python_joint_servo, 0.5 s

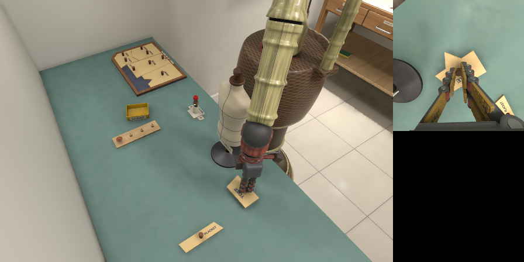R joints -43 32 37 86 2 25 65, 442 389 39, 0 1 -100, 40 91 1, 12. Torso joints 332. Base. Camera 790 725 852, -29 -59 -75, -89 45 -1
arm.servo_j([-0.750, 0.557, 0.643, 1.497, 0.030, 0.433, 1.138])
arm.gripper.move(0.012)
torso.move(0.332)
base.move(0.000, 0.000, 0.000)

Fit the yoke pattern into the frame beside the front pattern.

arm.servo_j([-0.580, 0.540, 0.583, 1.455, 0.028, 0.555, 0.972])
arm.gripper.move(0.007)
